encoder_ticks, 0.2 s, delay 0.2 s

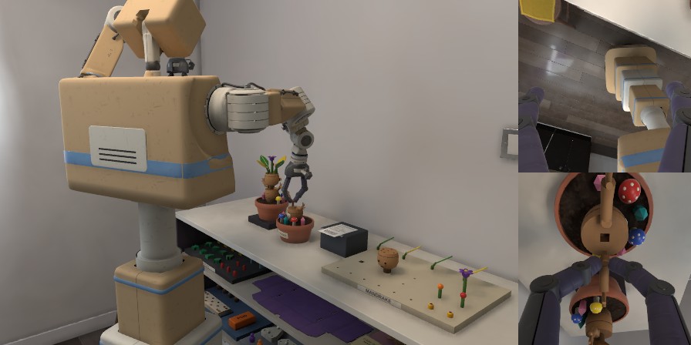R joints 93 1 -127 41 -52 32 -1, 550 -150 147, 10 18 -98, -80 59 3, 5, tips 0 -11 146, 0 11 146. L joints 152 5 -145 71 -83 70 -142, 404 245 505, 0 0 -100, 0 -100 0, 126, tips 0 75 146, 0 -74 147. Torso joints 589. Base. Camera -841 -809 565, 85 49 -20, 50 -87 -1
3104,2059,599,2509,1456,2408,2033,5,0,-11,146,0,11,146,3775,2100,401,2852,1107,2848,432,126,0,75,146,0,-74,147,589,0,0,2048

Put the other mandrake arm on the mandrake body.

3102,2062,605,2517,1458,2394,2035,0,0,2,140,0,-8,137,3775,2100,401,2852,1107,2847,432,126,0,75,146,0,-74,147,589,0,0,2048
